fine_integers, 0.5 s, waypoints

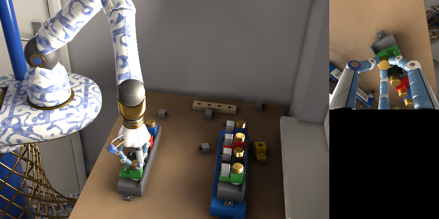R 330 -305 919, 1 0 -100, -24 97 0, 23, tips 0 -19 146, 17 10 146, -17 9 146. Base. Camera 301 -1218 1758, 10 81 -58, 99 -13 0
32995,-30540,91904,-3853,31097,1,2310,0,-1946,14613,1731,987,14590,-1692,923,14607,0,0,0

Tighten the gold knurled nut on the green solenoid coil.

33047,-30380,91888,-4478,30981,83,2675,0,-2164,14629,1843,1090,14589,-1936,1031,14631,-9,3,-1
